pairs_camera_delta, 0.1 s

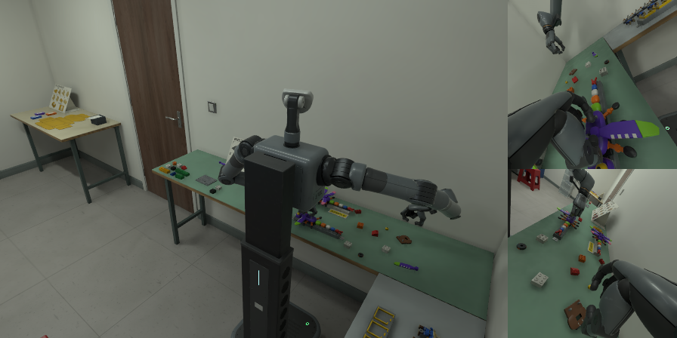R 791 268 1562, 0 89 46, -61 -37 71, 14, tips 17 25 107, 26 67 109, 6 44 75, -13 41 67. L 300 257 1757, 0 89 45, -94 -15 30, 11, tips 17 -27 108, 26 -66 109, 6 -44 75, -13 -40 66. Base. Camera 1889, 0 -89 -46

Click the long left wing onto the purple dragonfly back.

R: position x=+0 y=+0 z=+0 thumb thumb_x=+0 thumb_y=-1 thumb_z=+0 index index_x=+0 index_y=+0 index_z=+1 middle middle_x=+0 middle_y=+0 middle_z=+0 ring ring_x=+0 ring_y=+0 ring_z=+0 | L: position x=+0 y=-4 z=-2 grip=+1 thumb thumb_x=+0 thumb_y=+1 thumb_z=+0 index index_x=+0 index_y=+0 index_z=+0 middle middle_x=+0 middle_y=+0 middle_z=+0 ring ring_x=+0 ring_y=+0 ring_z=+0 | base forward=+0 left=+0 turn_left=+0.0
